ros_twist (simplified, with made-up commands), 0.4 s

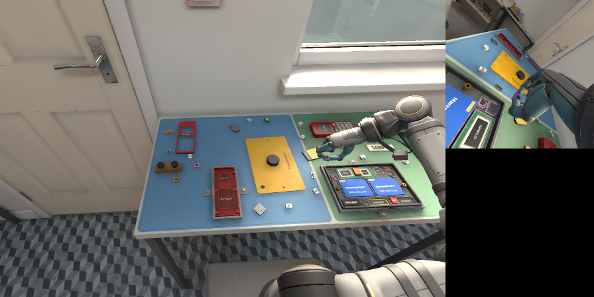R 396 -160 846, 4 18 -98, 16 97 19, 7, tips 15 25 91, 15 51 92, 5 38 54. Base. Head -3 48. Camera 18 153 1326, 67 -4 -74, -5 -100 0

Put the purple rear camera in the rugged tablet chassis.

twist: {linear: {x: -0.028, y: -0.026, z: -0.034}, angular: {x: 0.02, y: -0.01, z: 0.19}}
gripper: {position: 0.000}
thumb: {thumb_x: 0.000, thumb_y: 0.000, thumb_z: 0.000}
index: {index_x: 0.000, index_y: 0.000, index_z: 0.000}
middle: {middle_x: 0.000, middle_y: 0.000, middle_z: 0.000}
cmd_vel: {linear: {x: 0.000, y: 0.000}, angular: {z: 0.000}}
head: {pan: 0.00, tilt: 0.00}
